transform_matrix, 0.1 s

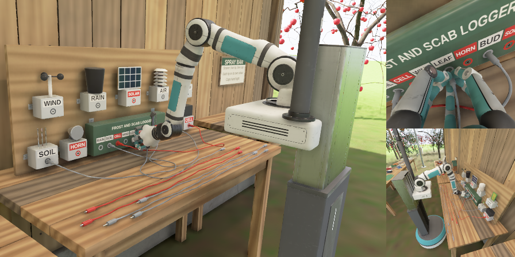R 732 42 57, 91 -8 -41, -42 -23 -88, 7, tips 0 -8 140, 11 -3 146, 9 10 143, -8 9 143, -9 -2 145. Base. Camera -370 1099 514, 58 -78 -25, -79 -60 6
matrix: 0.023 -0.420 0.907 0.732 -0.970 -0.228 -0.081 0.042 0.241 -0.878 -0.413 0.057; gripper: 0.007; thumb: 0.000 -0.008 0.140; index: 0.011 -0.003 0.146; middle: 0.009 0.010 0.143; ring: -0.008 0.009 0.143; little: -0.009 -0.002 0.145
base: 0.000 0.000 0.000

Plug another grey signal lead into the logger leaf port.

matrix: 0.024 -0.419 0.908 0.741 -0.970 -0.228 -0.080 0.042 0.241 -0.879 -0.412 0.057; gripper: 0.016; thumb: 0.000 0.008 0.127; index: -0.026 0.008 0.111; middle: -0.011 -0.016 0.116; ring: 0.012 -0.017 0.115; little: 0.027 0.009 0.110
